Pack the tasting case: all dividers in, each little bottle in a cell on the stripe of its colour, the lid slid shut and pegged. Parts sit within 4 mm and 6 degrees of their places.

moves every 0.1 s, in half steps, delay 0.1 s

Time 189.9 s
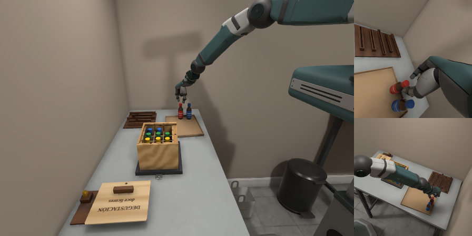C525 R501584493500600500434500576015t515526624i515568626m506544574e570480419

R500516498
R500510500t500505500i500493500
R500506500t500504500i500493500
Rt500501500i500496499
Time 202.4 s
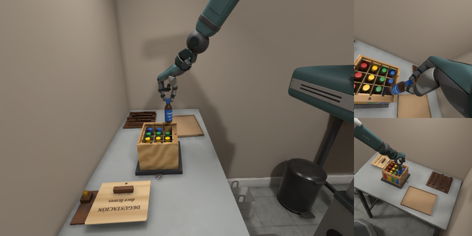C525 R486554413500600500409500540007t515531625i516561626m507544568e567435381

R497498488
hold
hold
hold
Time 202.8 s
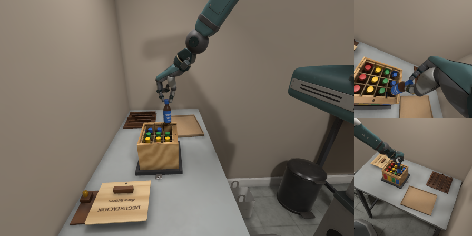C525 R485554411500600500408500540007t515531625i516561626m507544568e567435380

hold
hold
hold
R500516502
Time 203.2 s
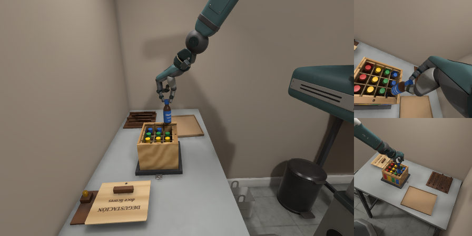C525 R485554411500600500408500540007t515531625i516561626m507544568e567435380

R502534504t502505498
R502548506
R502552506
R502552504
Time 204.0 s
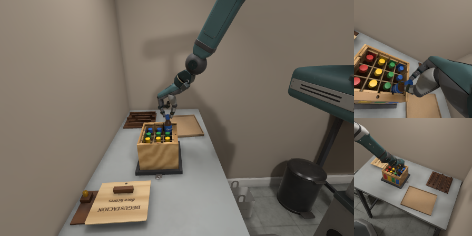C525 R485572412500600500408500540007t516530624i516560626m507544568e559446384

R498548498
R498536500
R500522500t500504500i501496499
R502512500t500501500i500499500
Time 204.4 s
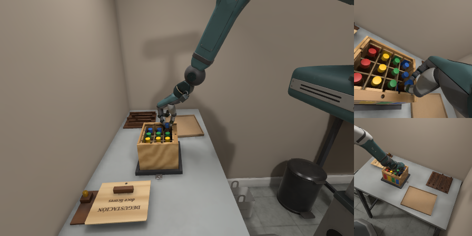C525 R485581411500600500408500540007t516530624i516560626m507544568e555453385

R500506500t500499500i500501500
R500504500t500497500i499503500
Rt500496500i499504500
Rt500498500i500506500m500500502
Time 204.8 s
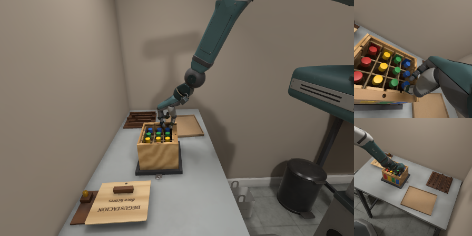C525 R485583411500600500408500540010t516528625i515562626m507544568e555455385

Rt499500500
Ri500502499m500500502
R500496500t499501500m500500502
R500482500
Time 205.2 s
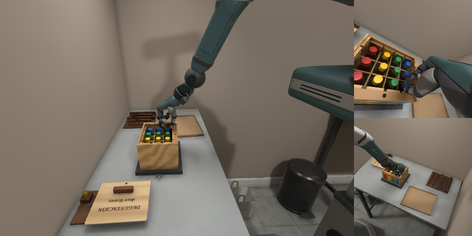C525 R485583411500600500408500540012t515528625i516566626m507544570e555455385

R500468500m500500502
R502464500
R502470500i500499500m500500502
R500482500
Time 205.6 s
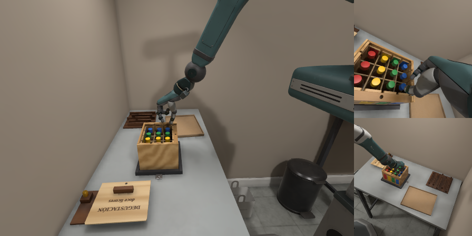C525 R485577411500600500408500540012t515528624i515567625m507544572e556451385

Rt500499500
hold
hold
B498500499
B491500497
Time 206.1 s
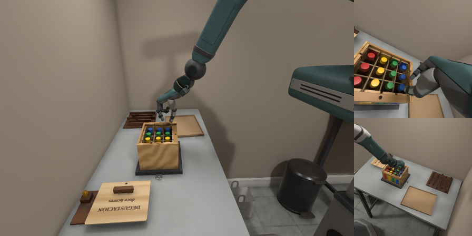C525 R485575411500600500408500540012t515527625i515566625m507544574e557449384

B481500494
B471500491
B462500488
B454501485
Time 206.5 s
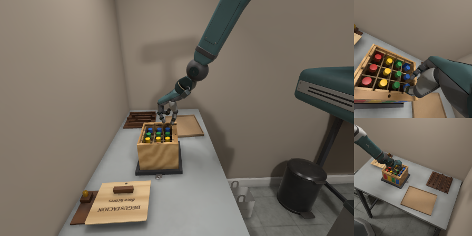C525 R486575406500600500409500541013t515527625i515566625m507544574e558449378

B447501483
B441501482
B436501481
B432501479
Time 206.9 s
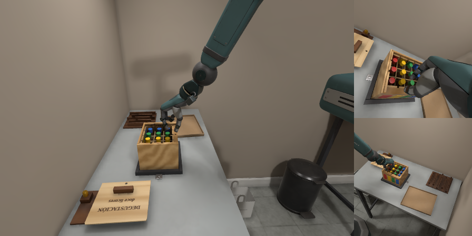C525 R491575389500600500411500546013t515527625i515566625m507544574e561449360

R502498502 B430501479
B429501478
R500500500 B430502478
B432502479
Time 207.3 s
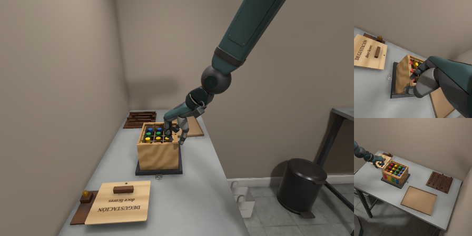C525 R496575368500600500414500552013t515527625i515566625m507544574e564449334

B437501481
B442501484
B448501484
B456501486
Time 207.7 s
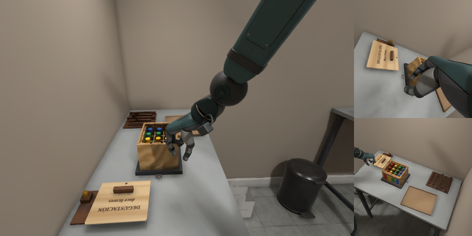C525 R498575349500600500417500556013t515527625i515566625m507544574e564449311

R500500500 B465501490
B474500493
B483500496
hold
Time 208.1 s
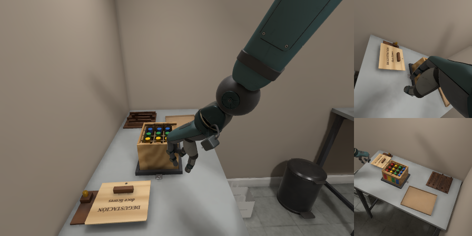C525 R499575338500600500419500559013t515527625i515566625m507544574e564449297

hold
hold
hold
hold
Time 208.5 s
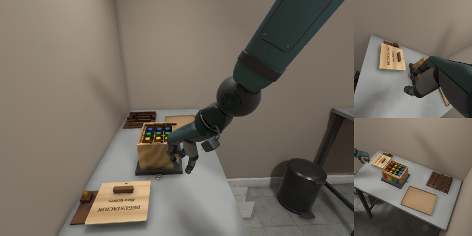C525 R499575338500600500419500559013t515527625i515566625m507544574e564449296

R482508503495510510500i500501500
R459520510491522519500
R439530512486532529500
R427536514482536535500
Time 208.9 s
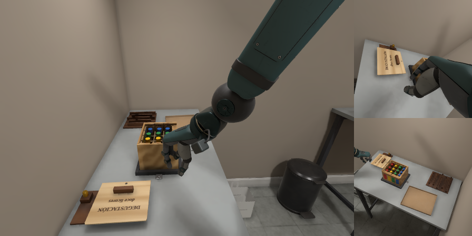C525 R493578339491599496426496567013t515527625i516567625m507544574e562452296

R423538515480538539500
R423540515477538541500
R423540515475536543500
R423540513473536542500
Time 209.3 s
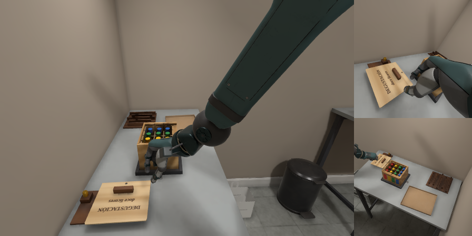C525 R476586342462591487449491586013t515527625i516567625m507544574e556467298

R425540515473532542500
R429538514475528541500
R445530511480522533500
R465520508487514521500
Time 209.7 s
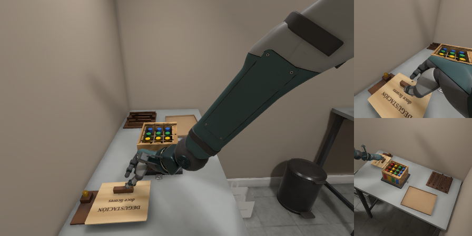C525 R459593344435573482471497596013t515527625i516567625m507544574e552487297

R484510505493508512500
R494504504498504506500
R498500502500502504500
hold
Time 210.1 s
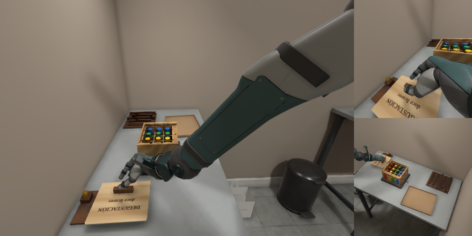C525 R455595345428567482476500597013t515527625i516567625m507544574e552496297

R500500500500500500500
hold
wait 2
R506520506500502500500
R507538510
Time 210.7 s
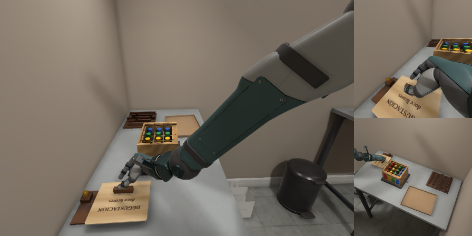C525 R455595345428567482476500597013t515527625i516567625m507544574e552496297

R505540508
R502530502t500506500i500495500
R502520500
R502512500i500495500
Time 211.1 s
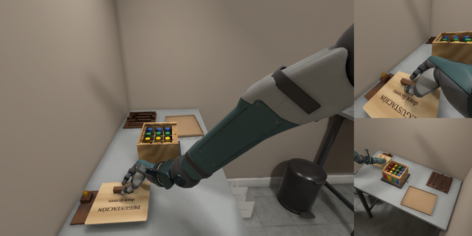C525 R456603346428567483477500597009t515530625i516564625m507544574e553504297

Rt500505500i500495500
Rt500505500i500495500
Rt500501500i500498500
Rt500504498i501496498
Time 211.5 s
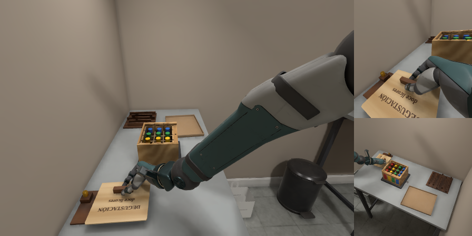C525 R456604346428567483477500597003t515534625i515561626m507544574e553506297

R500500500500500498500t500505498i501494498m500500497
R502496498503494488500t500507498i501493498
R506492496508486474500m500500497
R508492495512478463500m500500497
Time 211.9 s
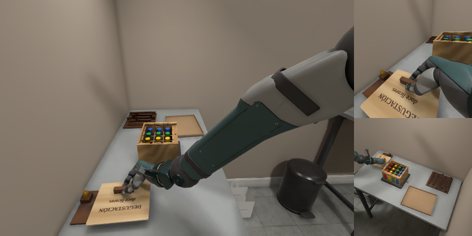C525 R456604346432571482474500597003t515534624i516559625m507544571e553505297

R508492495517470457500m500500497
R504492494519464457500
R500494494520462461500t501506498m500500497
R498496496522460465500
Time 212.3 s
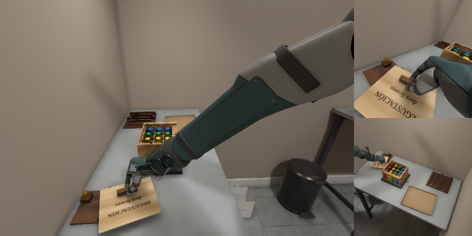C525 R459603345461590480453499588003t515534624i516559625m507544568e552499297

R496496498522456467500
R494496498524456469500
R492498496524458475500
R494498496519466483500
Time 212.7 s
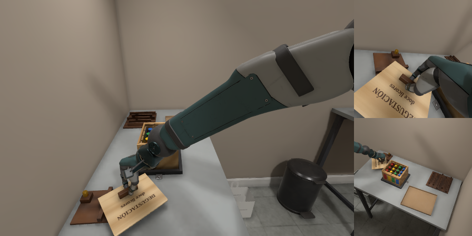C525 R459603345488599488427500569003t515534624i516559625m507544566e552503296

R496496496515474489500
R500494498
R500488498502496498500
R500478500
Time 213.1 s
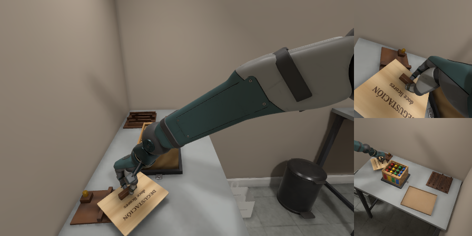C525 R459602345497600496418499557003t515534624i516559625m507544566e552505295

R500472500
R500468500
R500470500
R500478500
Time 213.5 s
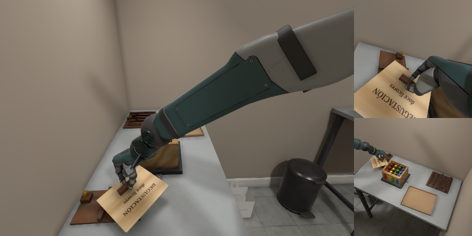C525 R459597345497600496418499557003t515534624i516559625m507544566e551499295

R500486500
hold
hold
hold
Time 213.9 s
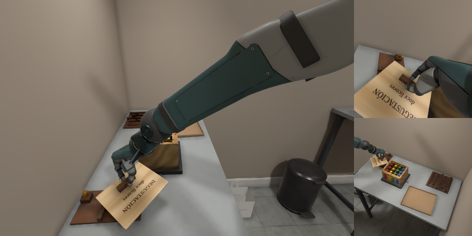C525 R459594345497600496418500557003t515534624i516559625m507544566e551496295

hold
hold
R502464500
R502426500
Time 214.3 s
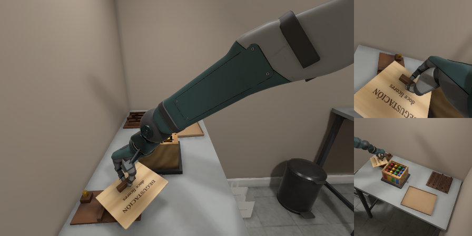C525 R459594345497600496418500557003t515534624i516559625m507544566e551496295

R500392500
R500386498
R500400500
R500428500
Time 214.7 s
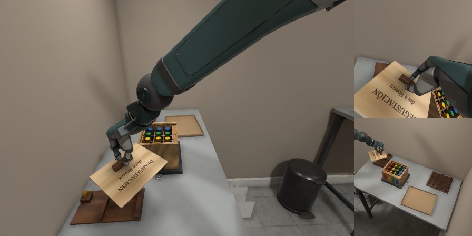C525 R459573345496600496418499557003t515534624i516559625m507544566e552478295

R502462500
hold
R500498500
hold
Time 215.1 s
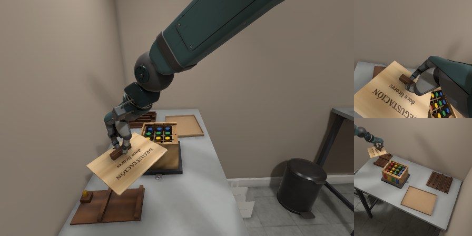C525 R459566345497600496418500557003t515534624i516559625m507544566e553470294

hold
B505500502
B513500504
B523500508
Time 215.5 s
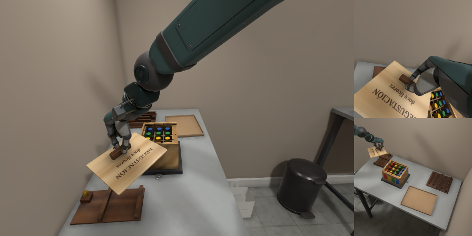C525 R459565345497600496418500557003t515534624i516559625m507544566e553471295

B532500511
B541501514
R500500500 B549501516
B556501517
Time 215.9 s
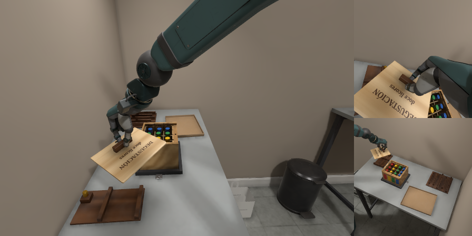C525 R457565354497600496416500554003t515534624i516559625m507544566e553471305

B561501517
B565501520
R500500498 B568501521
Rt502506499i501495499 B570501522
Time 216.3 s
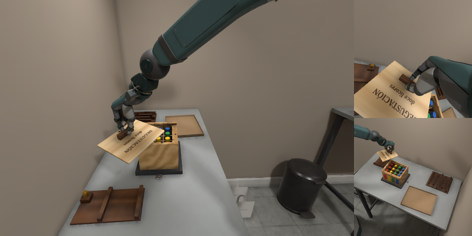C525 R454566371497600496413500549003t515534624i516559625m507544566e553471327

B571501522
B571502522
B568502521
B564501519
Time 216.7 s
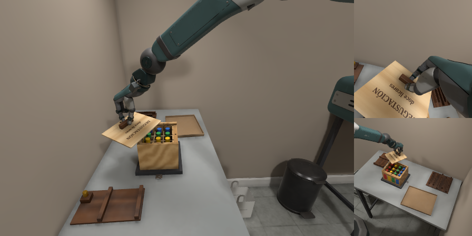C525 R450566389497600495410500543003t516534625i516559626m507544566e551471351

R500498500 B559501516
B554501516
B547501514
B539501511
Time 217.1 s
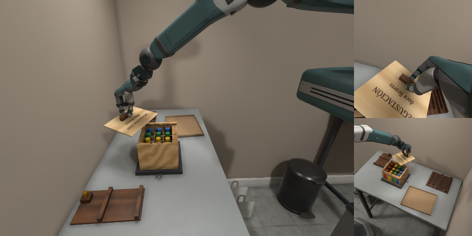C525 R445566405498600495408500539003t516534625i516559626m507544566e548471373

B530500509
R502498498 B521500506
B511500503
hold
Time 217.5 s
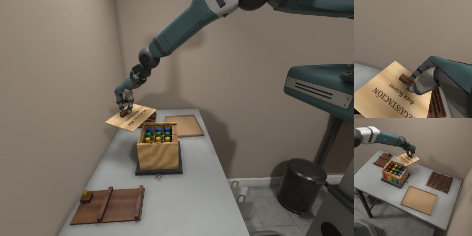C525 R443566413498600495407500536003t516534625i516559626m507544566e546471384

hold
hold
hold
hold
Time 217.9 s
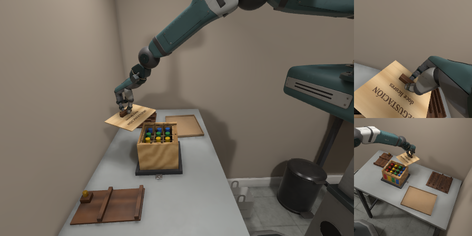C525 R443566412498600495407500536003t516534625i516559626m507544566e546471385

hold
hold
R502498498502496498500
R506496494504492494500
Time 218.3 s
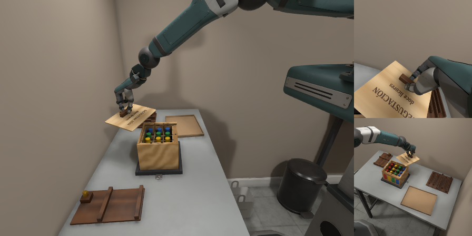C525 R443566412498600495407500536003t516534625i516559626m507544566e546471385

R511494485507486490500
R517492477509478487500
R524490469513470481500
R528486466513462477500
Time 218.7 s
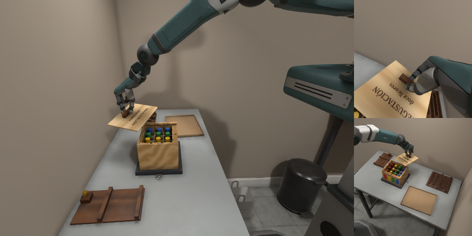C525 R446565409506600501403506524003t516534625i516559626m507544566e546469384

R531486460516458475500t500506498
R533486456514454473500
R533486456514452473500
R533486458512452475500
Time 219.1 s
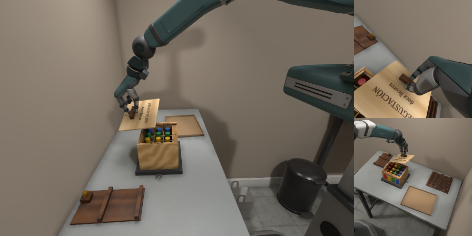C525 R452562402520597515402520498003t516534625i516559626m507544566e546464380

R535488458512452475500
R535490458509450477500
R535492456509450477500
R535492458507450476500
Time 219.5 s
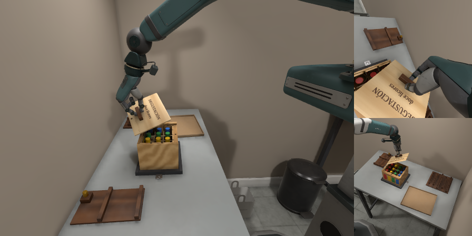C525 R461559393528590534416540463003t516534624i516560626m507544566e547461375

R537494458505450476500
R537498460505450478500
R537500460503450478500
R537500460501448478500
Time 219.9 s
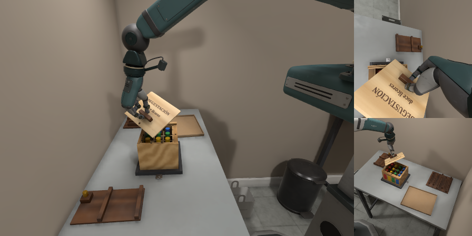C525 R467558386527584547439553441003t516534624i516560626m507544566e547459371

R537500460501448478500
R537498460499448478500
R539498460497450478500
R538500462497450478500
